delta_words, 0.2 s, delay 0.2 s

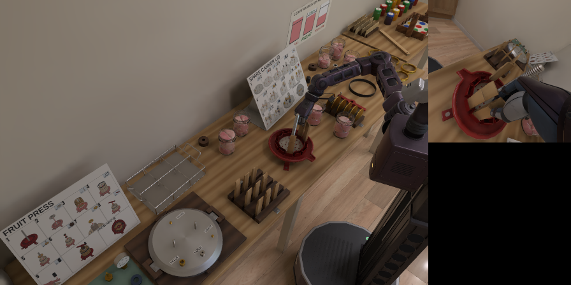R 413 1176 1203, 1 100 6, -67 5 -74, 4, tips 13 30 105, 20 47 106, 5 46 106, -8 34 51, -18 34 46. Base. Camera 1331, 0 74 68, 100 0 0

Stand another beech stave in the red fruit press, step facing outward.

R right 0 tipaway 0 open 3t500498500i500502500m500502500r500500500l500500500 B500500500
